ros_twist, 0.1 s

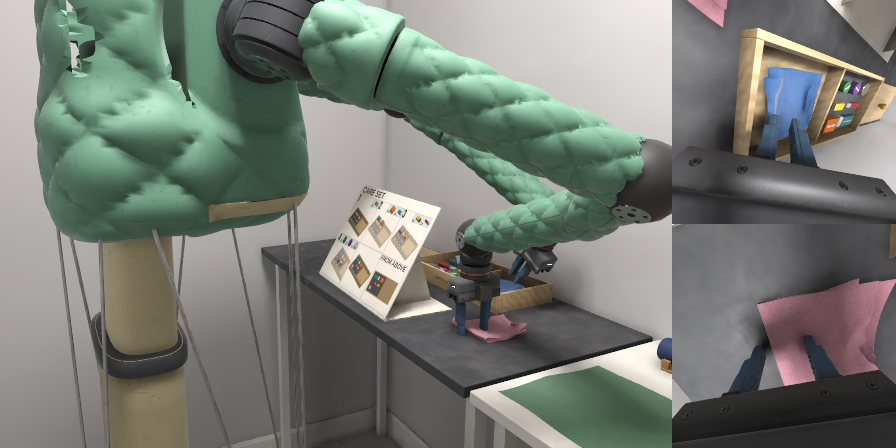R 588 -70 14, 1 1 -100, 100 -5 1, 52. L 808 31 77, 0 56 -83, 1 83 56, 16. Base. Camera -260 -1079 537, 44 87 -21, 89 -45 -1

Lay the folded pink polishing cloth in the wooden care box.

right_twist: {linear: {x: 0.021, y: -0.003, z: -0.002}, angular: {x: -0.01, y: 0.04, z: 0.00}}
right_gripper: {position: 0.044}
left_twist: {linear: {x: 0.000, y: 0.000, z: 0.000}, angular: {x: 0.00, y: 0.00, z: 0.00}}
left_gripper: {position: 0.016}
cmd_vel: {linear: {x: 0.000, y: 0.000}, angular: {z: 0.00}}
